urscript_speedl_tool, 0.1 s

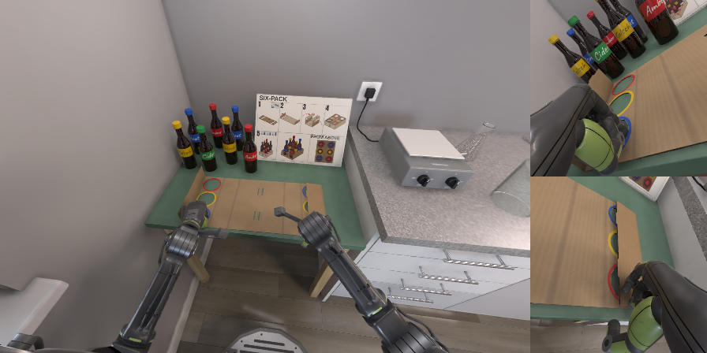R 150 619 334, -4 100 -4, 50 6 86, 26, tips 16 18 106, 17 73 106, 6 44 75, -10 40 66, -22 39 59. L -221 615 411, -5 91 42, 12 42 -90, 0, tips 21 -44 80, 18 -44 123, 6 -43 75, -10 -40 66, -22 -39 60. Base. Head 6 45. Camera 626, 0 71 71, 100 0 0

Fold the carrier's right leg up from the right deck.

speedl(in_tool([-0.005, -0.002, -0.023, 0.00, 0.00, 0.00]), a=5) # right
rq_move(178) # right
set_thumb([0.000, 0.000, 0.000]) # right
set_index([0.000, 0.000, 0.000]) # right
set_middle([0.000, 0.000, 0.000]) # right
set_ring([0.000, 0.000, 0.000]) # right
set_little([0.000, 0.000, 0.000]) # right
speedl(in_tool([0.000, 0.000, 0.000, 0.00, 0.00, 0.00]), a=5) # left
rq_move(255) # left
set_thumb([0.000, 0.000, 0.000]) # left
set_index([0.005, 0.015, -0.001]) # left
set_middle([0.000, 0.000, 0.000]) # left
set_ring([0.000, 0.000, 0.000]) # left
set_little([0.000, 0.000, 0.000]) # left
set_base([0.000, 0.000, 0.00])
set_head([0.00, 0.00])
